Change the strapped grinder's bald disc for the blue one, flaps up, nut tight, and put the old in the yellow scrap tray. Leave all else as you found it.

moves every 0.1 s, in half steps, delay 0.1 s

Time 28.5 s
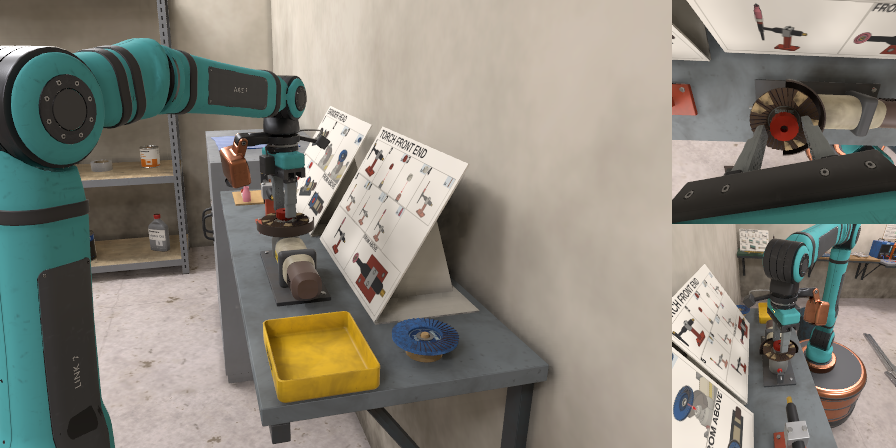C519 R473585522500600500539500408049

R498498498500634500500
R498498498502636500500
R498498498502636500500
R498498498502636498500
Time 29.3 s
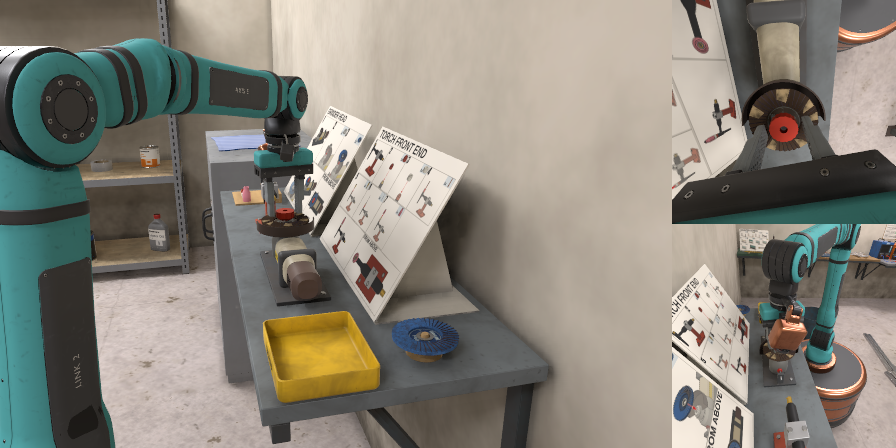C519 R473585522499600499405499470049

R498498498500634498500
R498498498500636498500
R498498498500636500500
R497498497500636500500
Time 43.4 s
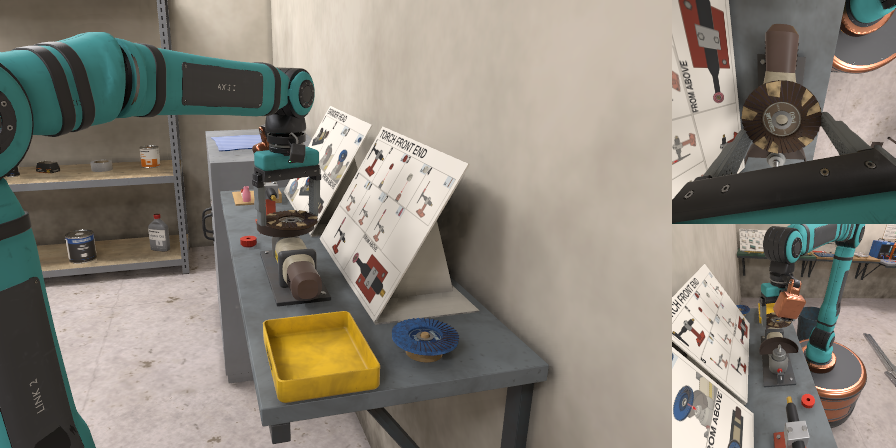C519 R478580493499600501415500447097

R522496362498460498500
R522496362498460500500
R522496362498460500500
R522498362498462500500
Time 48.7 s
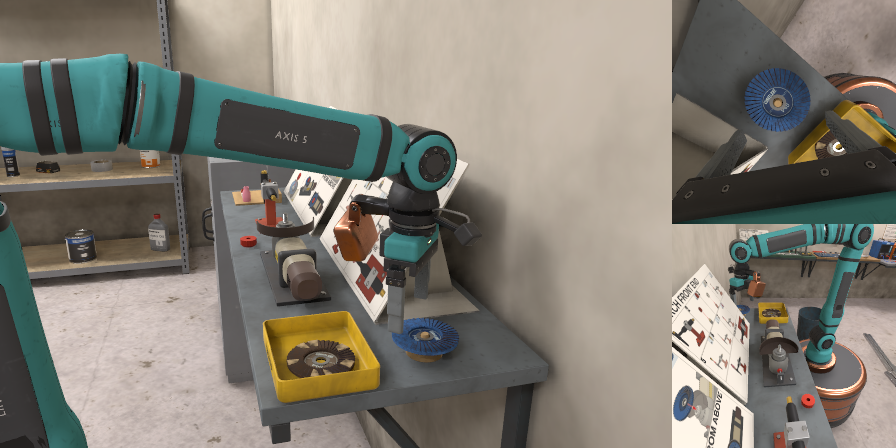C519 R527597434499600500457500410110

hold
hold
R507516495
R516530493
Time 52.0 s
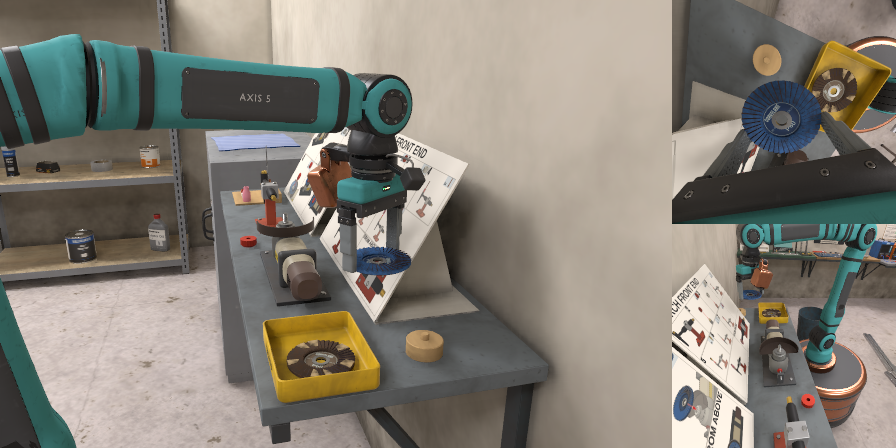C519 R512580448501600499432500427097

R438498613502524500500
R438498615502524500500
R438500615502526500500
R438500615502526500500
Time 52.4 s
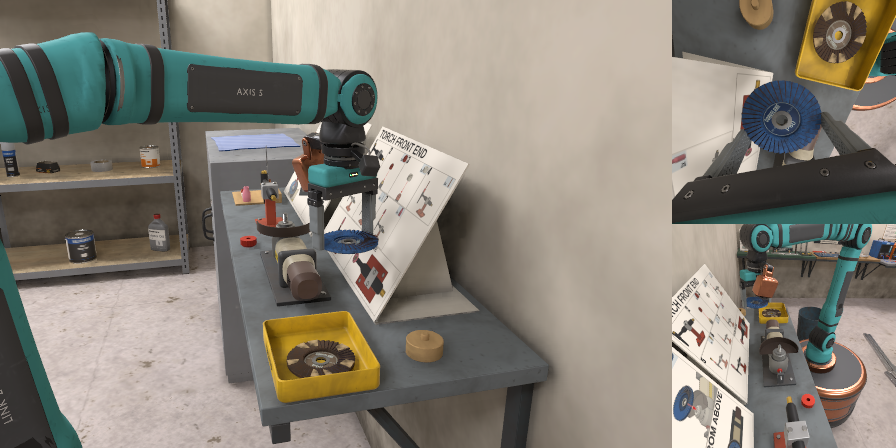C519 R501580468501600499422500438097

R438500615502524500500
R438500615502524500500
R438500615502524500500
R438498613502526500500
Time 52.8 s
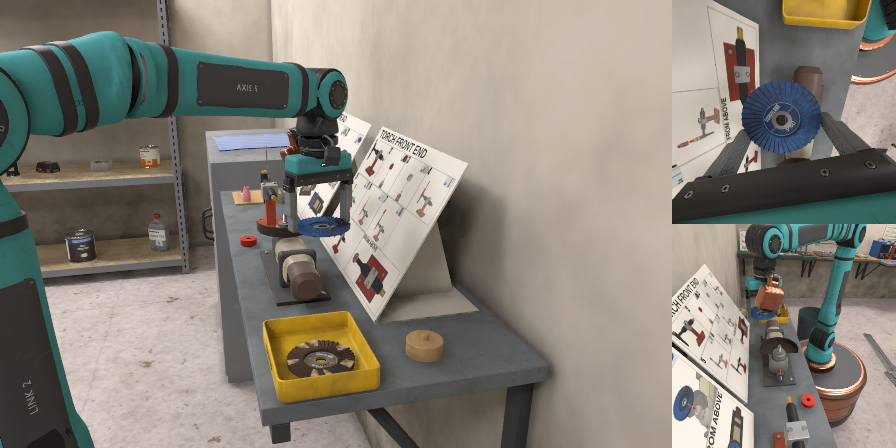C519 R491580489501600499413500451097

R438500613502526500500
R438500613502524500500
R441500612502524502500
R444500604502522502500
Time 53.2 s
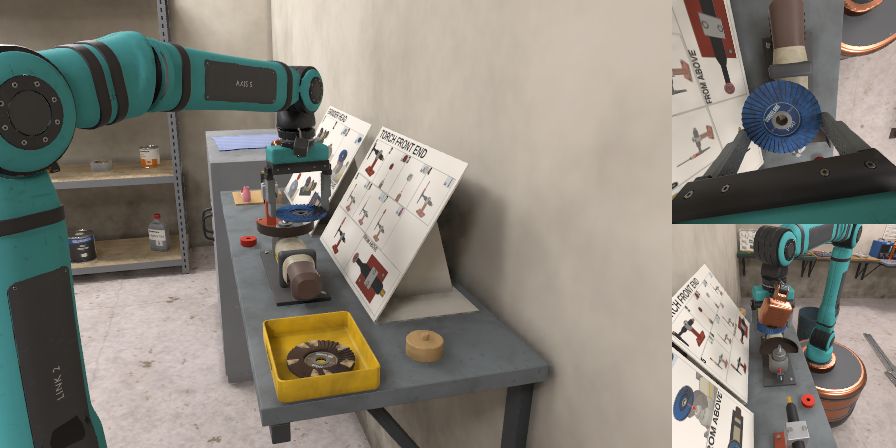C519 R480580509501600499406500465097

R455498584502518500500
R466500562502512500500
R480504535502508500500
R491508514
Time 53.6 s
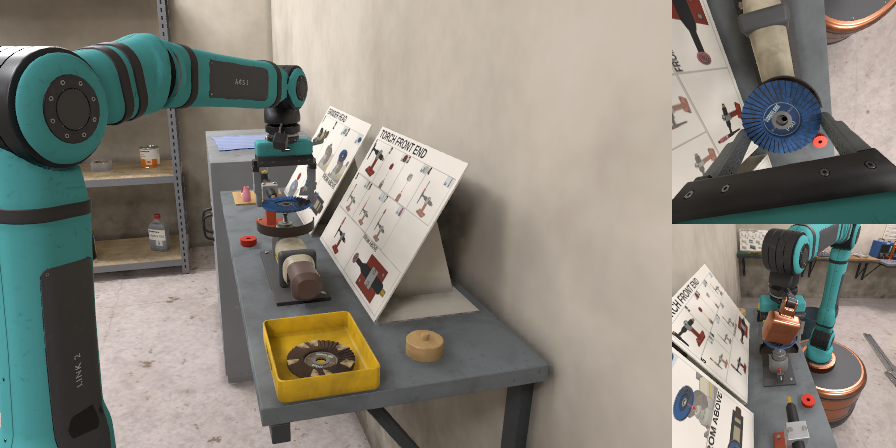C519 R473580524500600499403500475097

R496506501
hold
R498500498
hold
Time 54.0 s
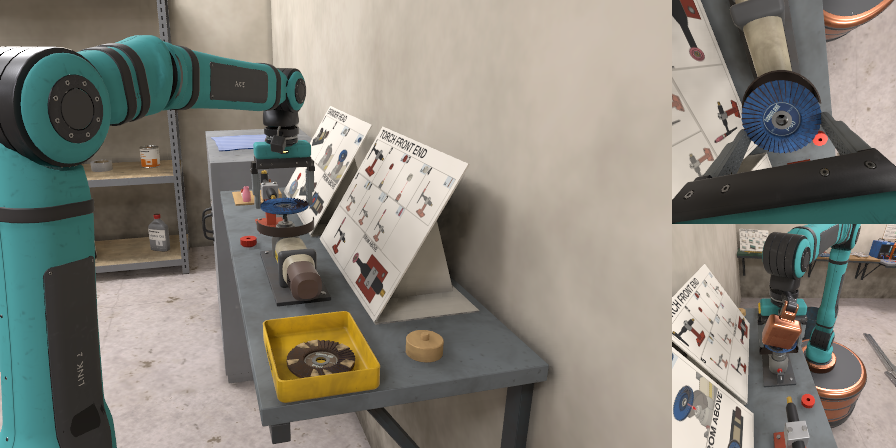C519 R472581525500600500403500476097

hold
hold
hold
R498496498
hold
R499496496
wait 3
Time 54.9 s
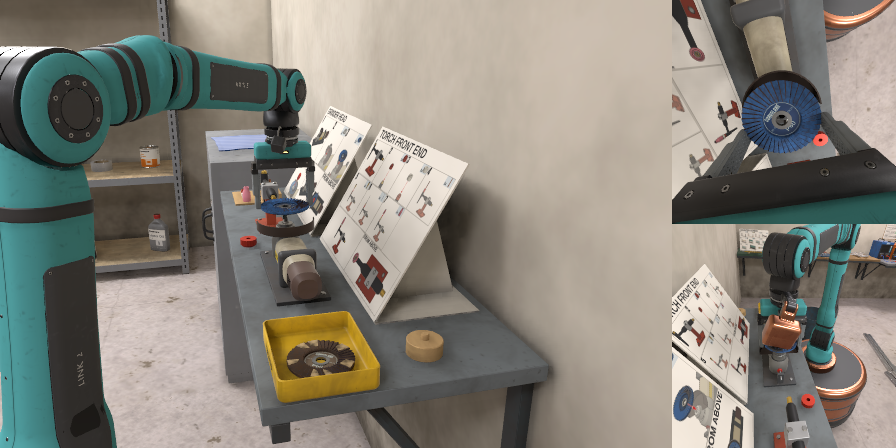C519 R473581525500600500403500476097

R498514500
R496528499
R496536499
R498530498
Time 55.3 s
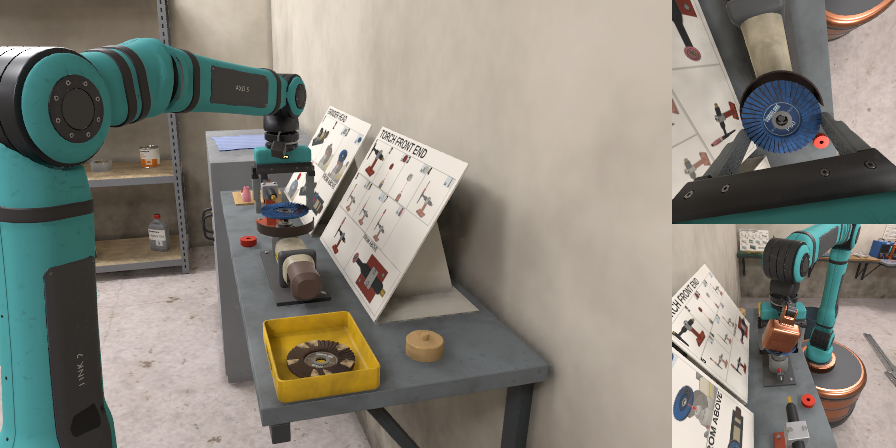C519 R472585525500600500403500476097

R498520498
R498514498
R498508498
hold
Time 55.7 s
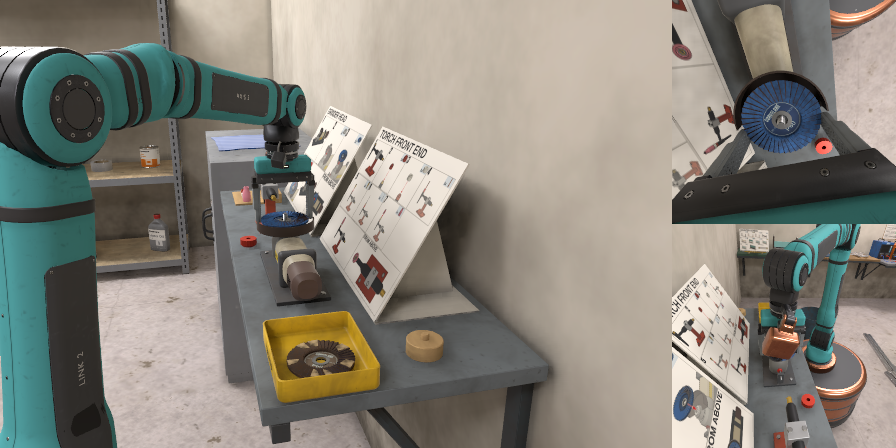C519 R472589525500600500403500476097

hold
R498500498500500500514
hold
hold
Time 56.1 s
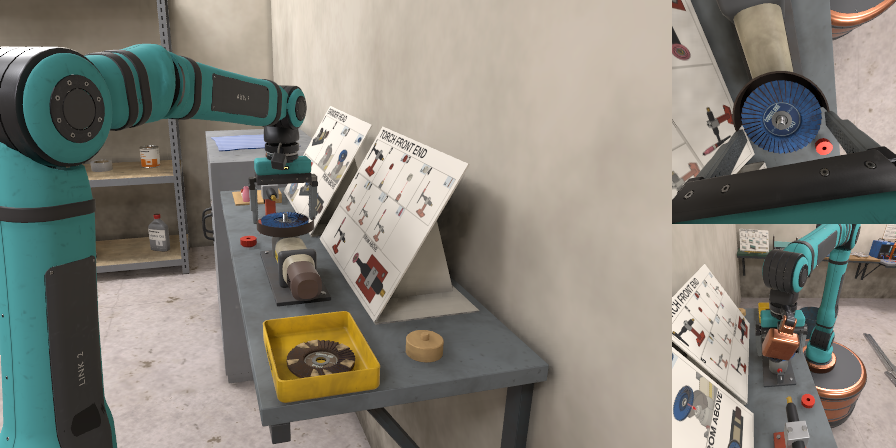C519 R472590525500600500403499476110

hold
R498492498
R498476498
R498460500500494498500
R490454506500466498500
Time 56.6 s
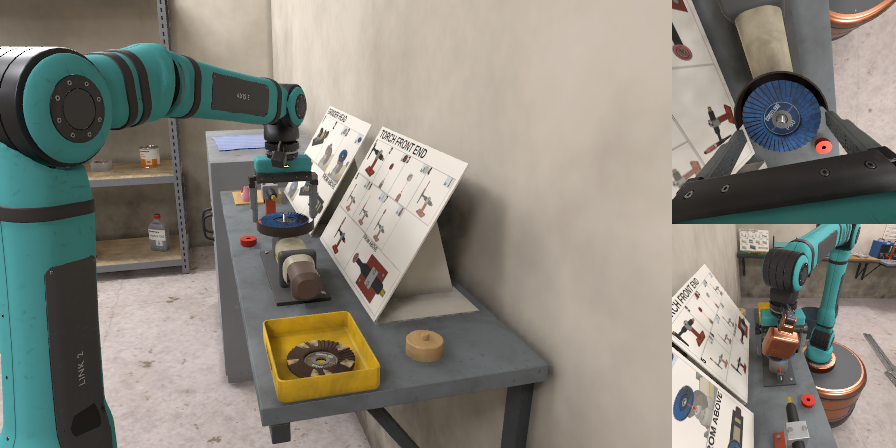C519 R472588525500600500403500476110

R480460516500432500460
R464474533500400500460
R451486545500382500464
R443494553500372500500
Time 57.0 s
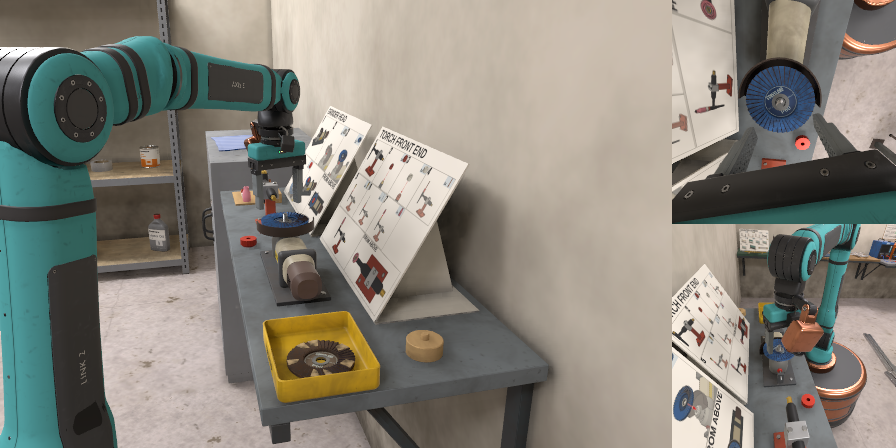C519 R469582529500600500422500437071

R438496556500370500500
R438498558500370502500
R438502558500370502500
R440520557500372500500
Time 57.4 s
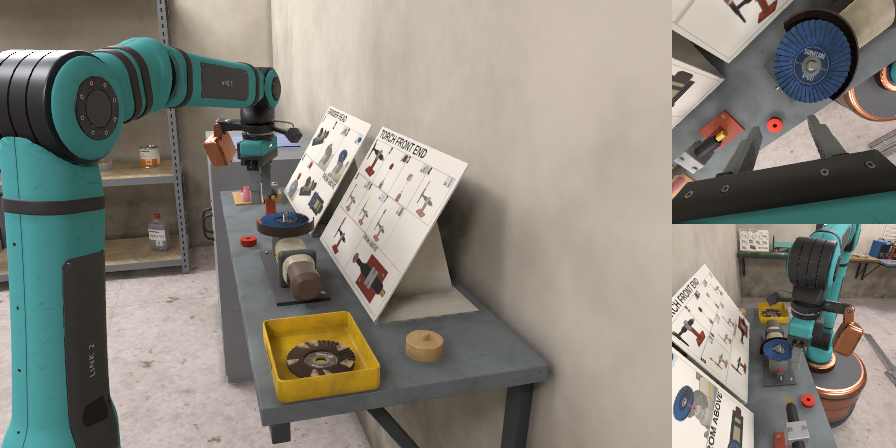C519 R458582539500600500491500400064

R443542553500382500500
R459576536500416500500
R475596519500454500500
R491588504
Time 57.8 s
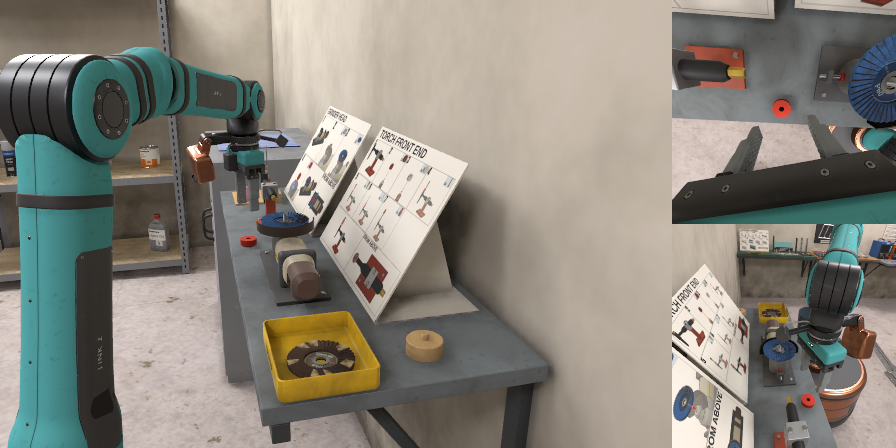C519 R450591548501600500553500415064

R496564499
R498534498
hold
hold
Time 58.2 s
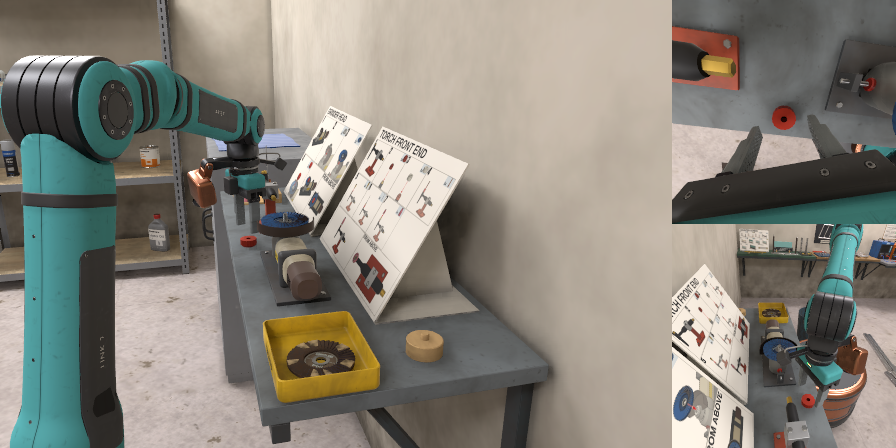C519 R449602549501600500557500418064

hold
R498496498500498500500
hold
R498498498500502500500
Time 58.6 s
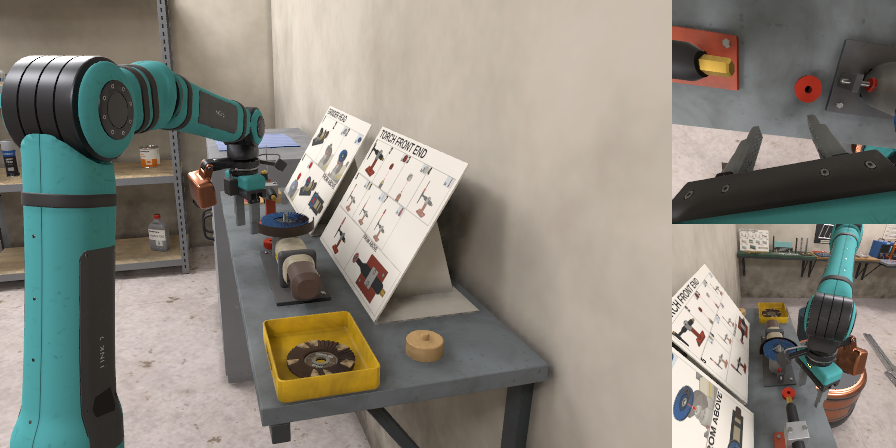C519 R449602548500600500557500418064

R503498497500516500500
R509498496500536500500
R518498494500562500500
R524498491500582500500
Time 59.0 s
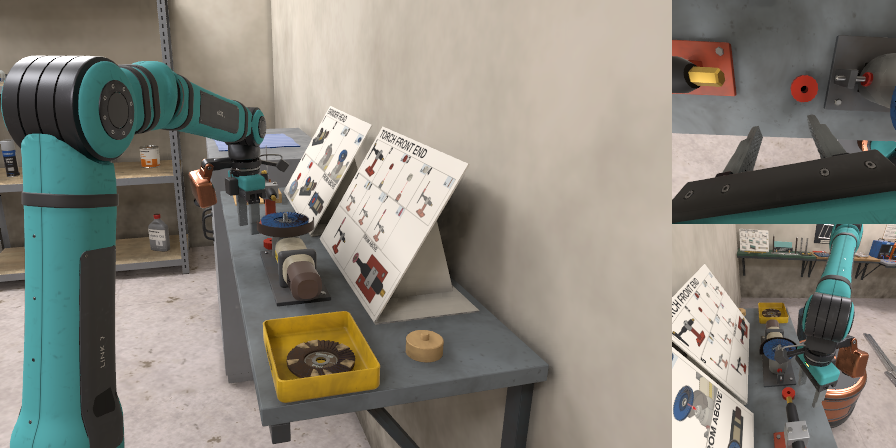C519 R450602548500600500546500411064

R529498490500594500500
R527498490502592500500
R520498492502576500500
R514498493500554500500
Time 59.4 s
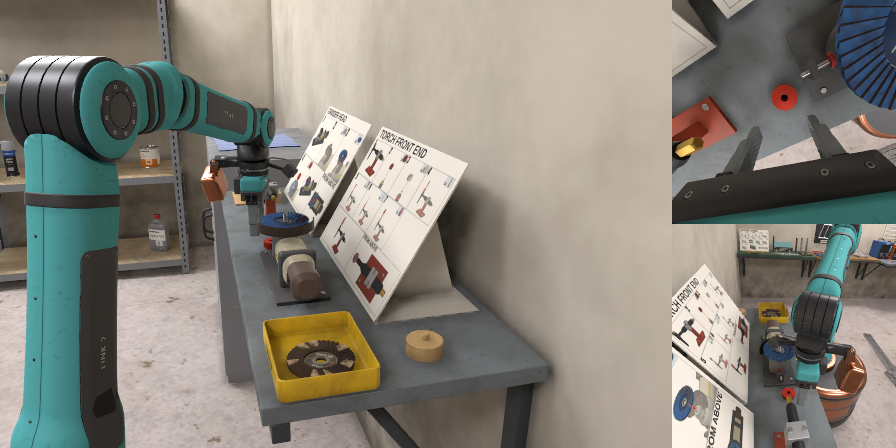C519 R455603547500600500492500400064

R507498495500530500500
hold
hold
hold
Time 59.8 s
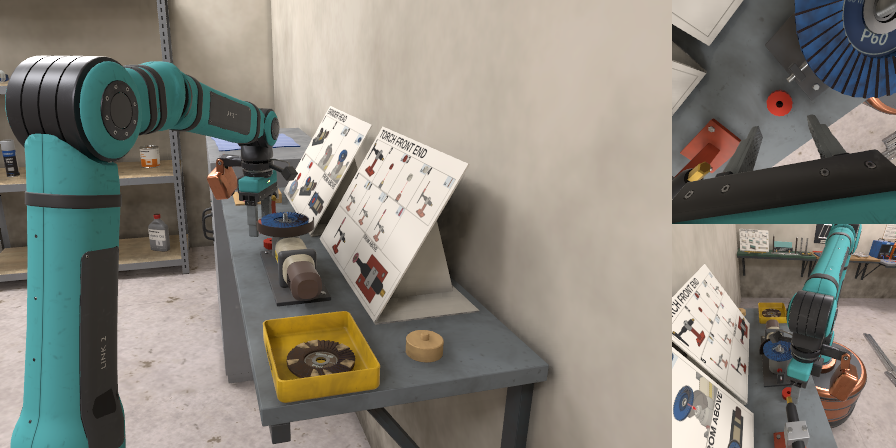C519 R457603546500600500473500404064

R505498497500508498490
R513498495500516498500
R522500493500526500500
R526500491500532500500
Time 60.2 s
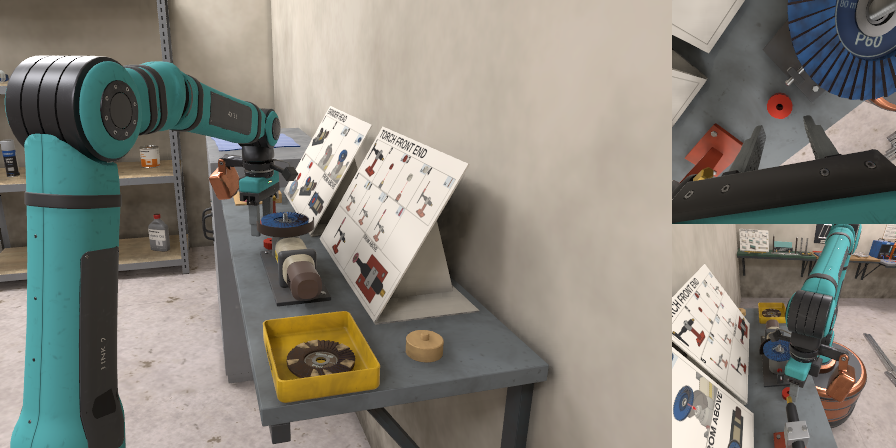C519 R458603546500600500468500405054

R524504491500532500500
R518508492500528500500
R511518494500518500500
R505528497
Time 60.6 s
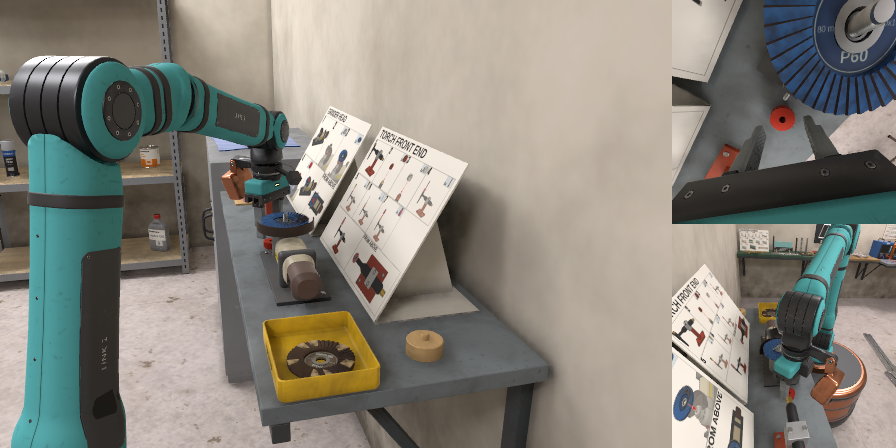C519 R462604545500600499451499413054

R500530498
R498524498
R498512498
hold
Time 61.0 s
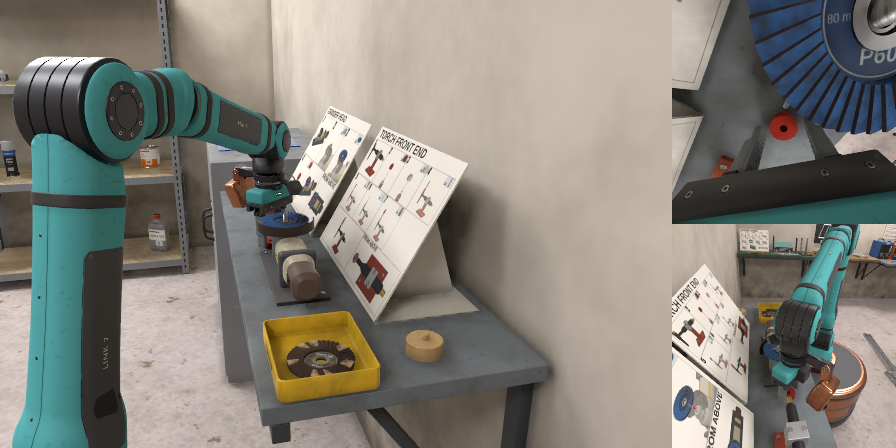C519 R463609545500600499449499414054

hold
R498498498500500500460
R498498498500500500460
R498498498500500500460
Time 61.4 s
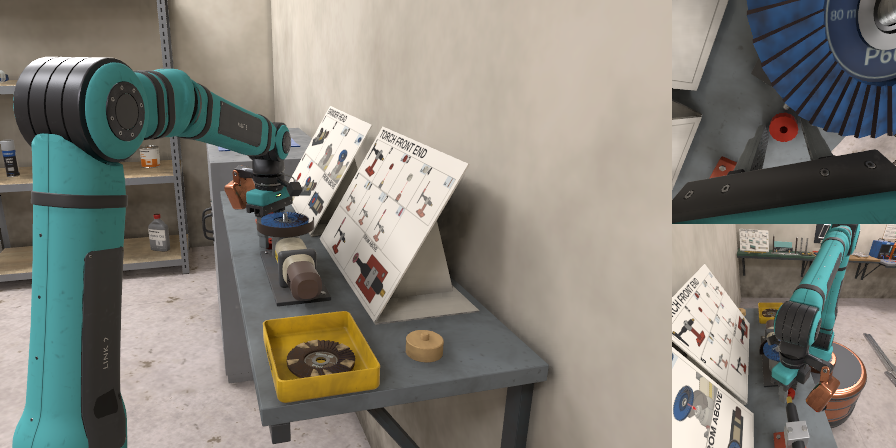C519 R463610545500600499449499414037

R498498500502500498490
R498498500502500498490
R498498498500500500490
R498498498
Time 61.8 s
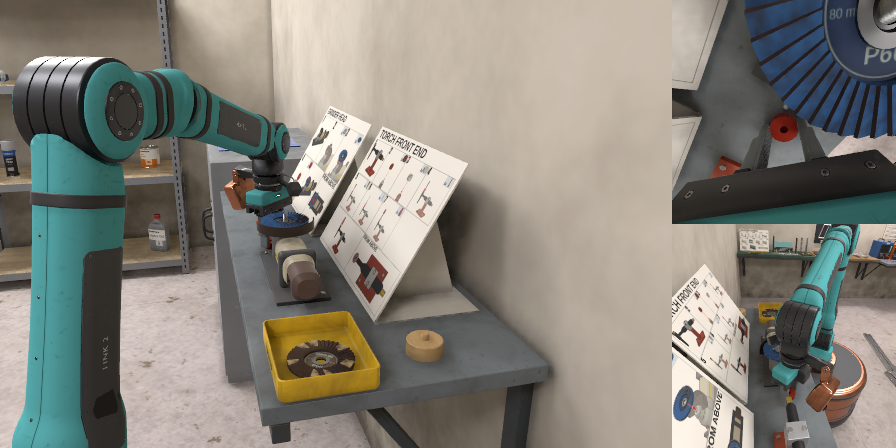C519 R463610545500600500449500414036

hold
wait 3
R498484498
R498468498
R498448498
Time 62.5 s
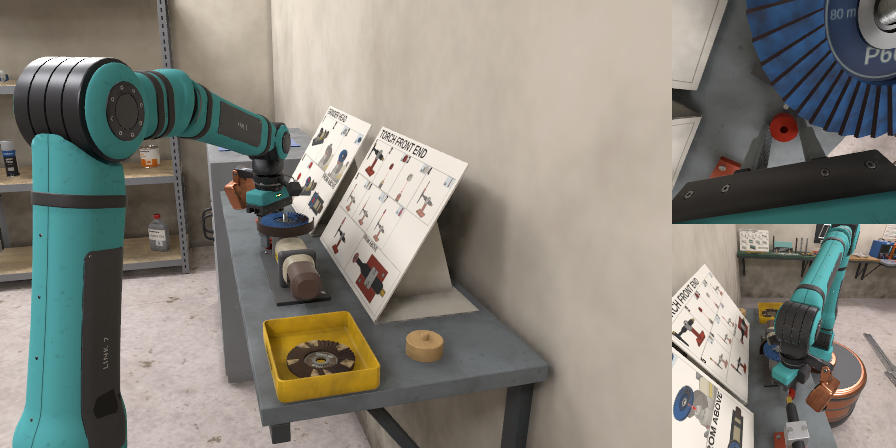C519 R463610545500600499449499414036

R497432497500494500500
R483414494500468500500
R468400489500436500500
R464394478500406500500
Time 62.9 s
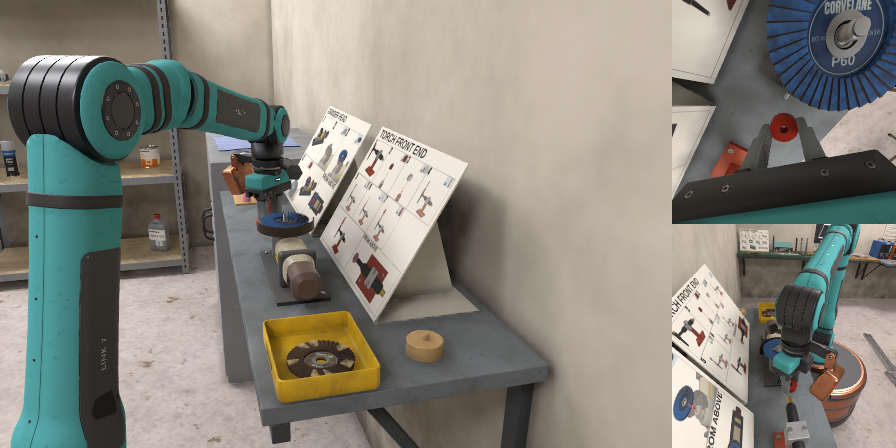C519 R462599545500600499454499411036

R475398466500390500500
R505418450500384500500
R533442432500384500500
R560468421500390500500
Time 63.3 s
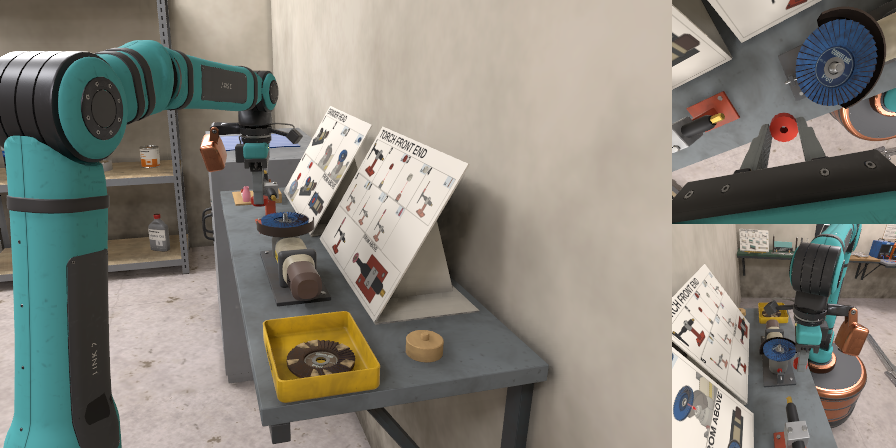C519 R458582540500600500515500401036

R574486416500396500500
R567500427498416500500
R551506444498438498500
R530510466498466498500
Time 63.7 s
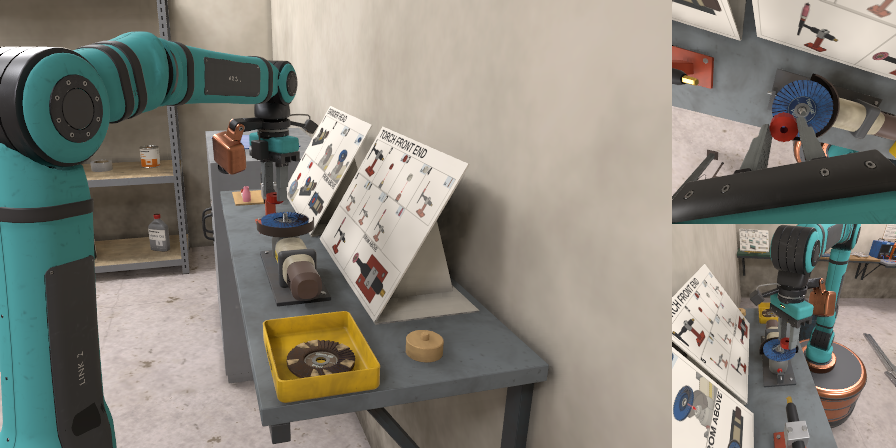C519 R469578526499600501572501430036

R514512483
R503510495
hold
R498500498500500500500
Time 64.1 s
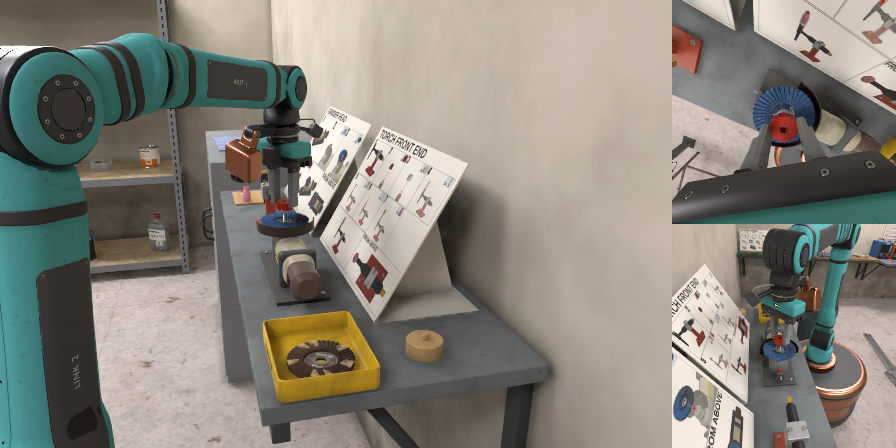C519 R473580522500600500581500442036

hold
hold
R498502498
R498508498
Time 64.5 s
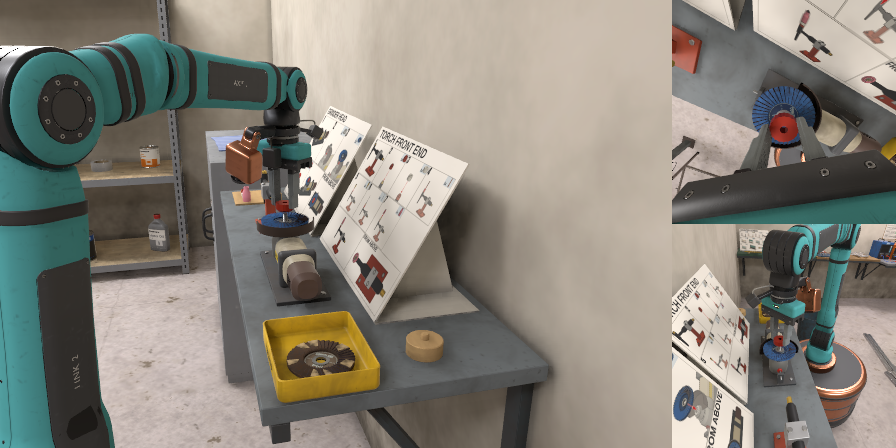C519 R473581522500600500581500442036

R498514498
R498514498
R498514498
R498512498
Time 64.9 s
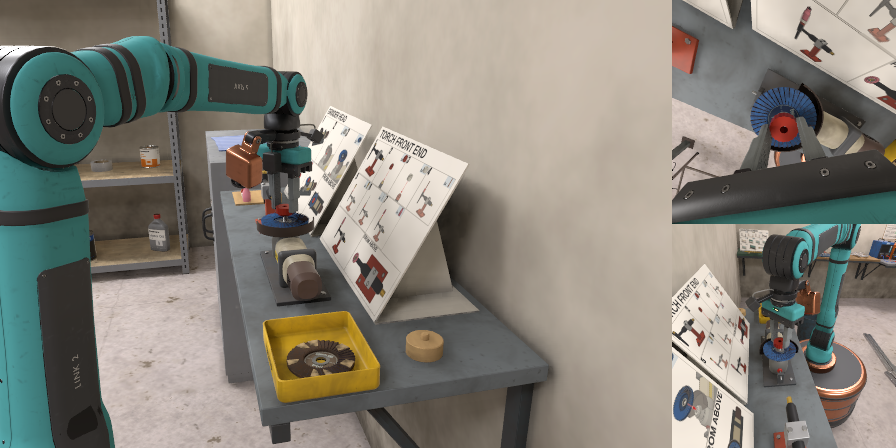C519 R473583522500600500581500442036

R498508498
hold
hold
R498502498500546500500
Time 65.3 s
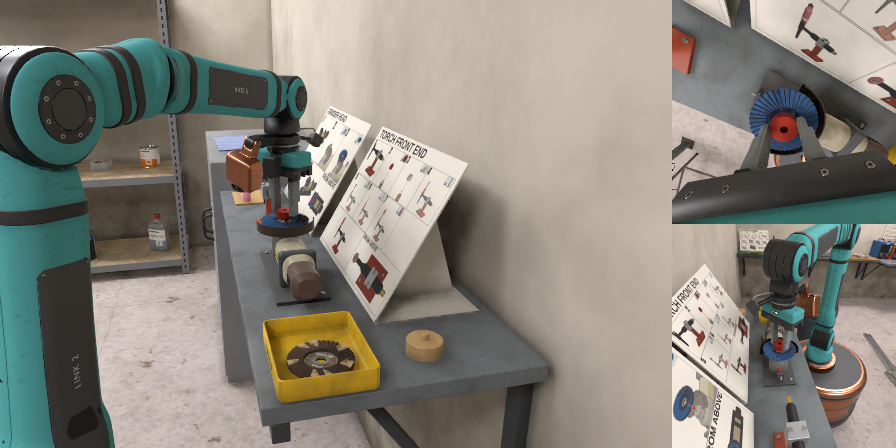C519 R473585522500600500581500442036

R498502498500592500500
R498502498500626500500
R498502498500634500500
R498502498500636500500
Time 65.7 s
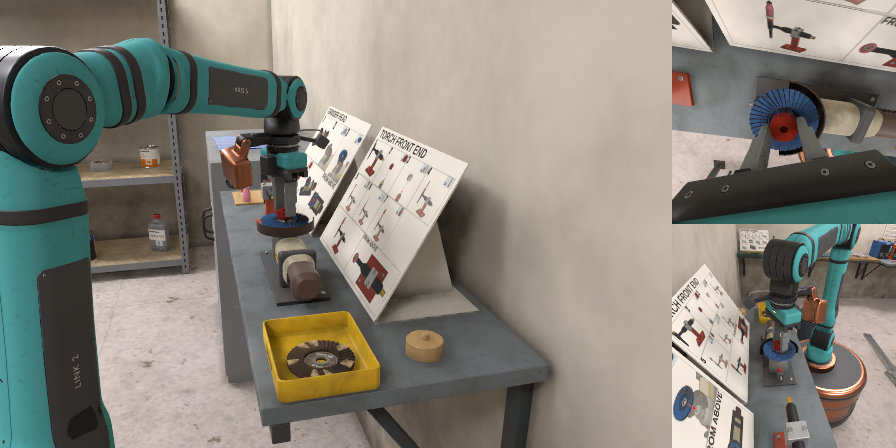C519 R473585522500600500549500413036

R498502498500636500500
R498502498500636500500
R498502498500636500500
R499502496500636500500
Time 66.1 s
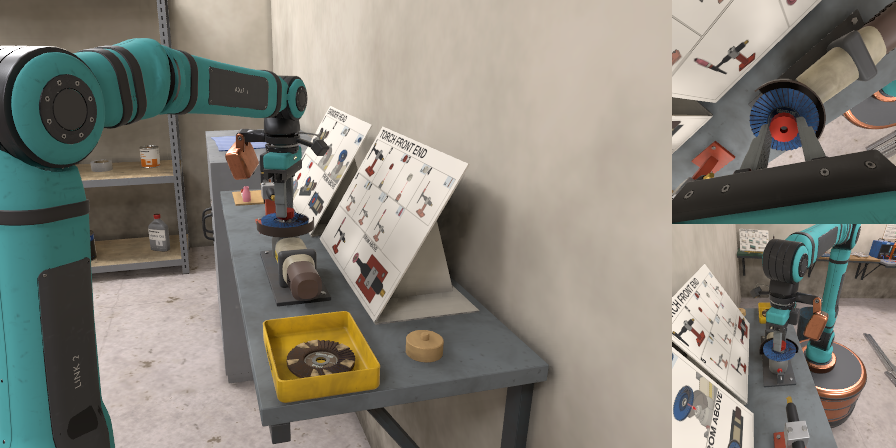C519 R473585522500600500468500405036

R499502496500636500500
R499502496500636500500
R499502496500638500500
R497502495500638500500
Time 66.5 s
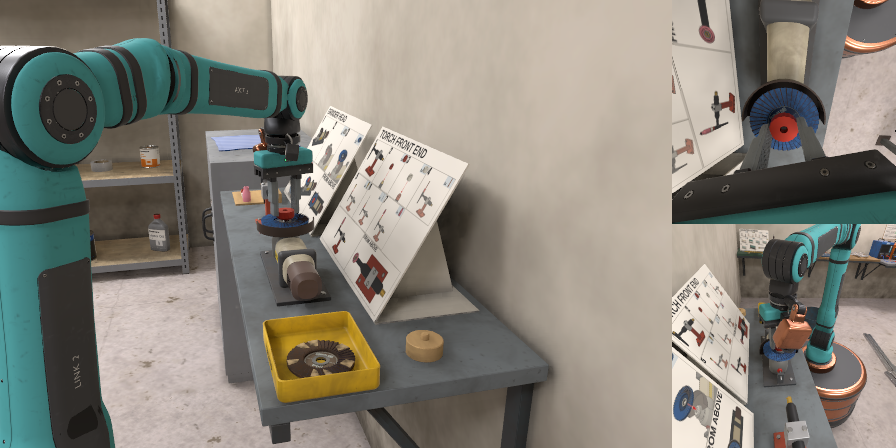C519 R473585522500600500408500460036

R497502495500636500500
R497502495500636500500
R497502495500636500500
R497502495500636500500
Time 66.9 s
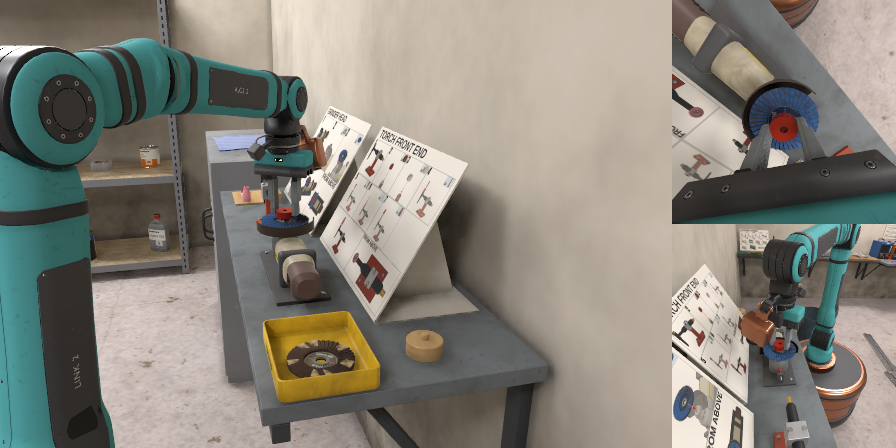C519 R473585522500600501409500541036

R497502495500636502500
R497502497500636502500
R497502497500636502500
R497502497500636500500
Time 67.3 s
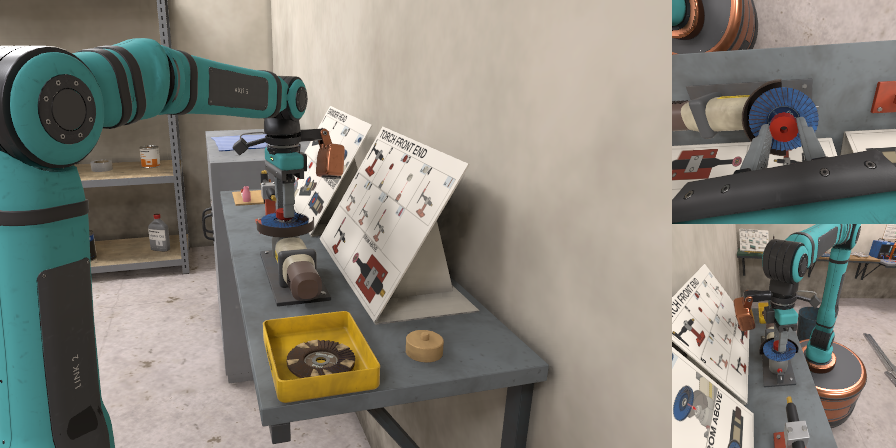C519 R473585522500600501470499595036

R497502497500636500500
R497502497500638500500
R497502497500638502500
R497502497500636502500
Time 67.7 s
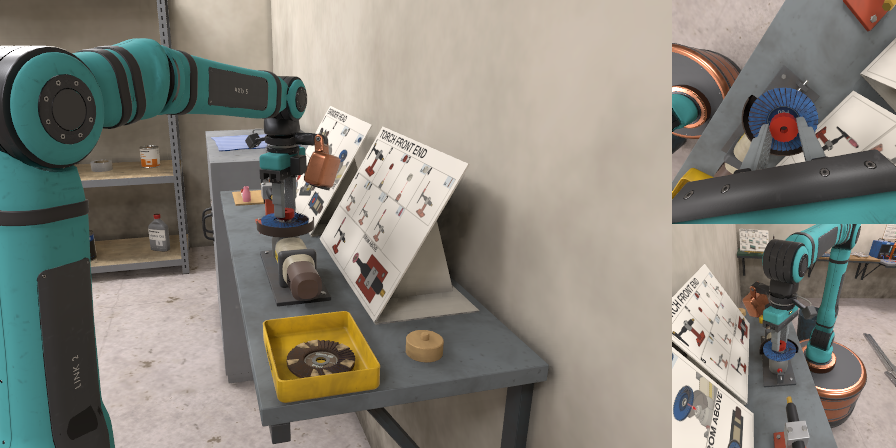C519 R473585522500600500551499586036

R497502497500636500500
R497502497500636500500
R497502497500628500500
R497502497500590500500
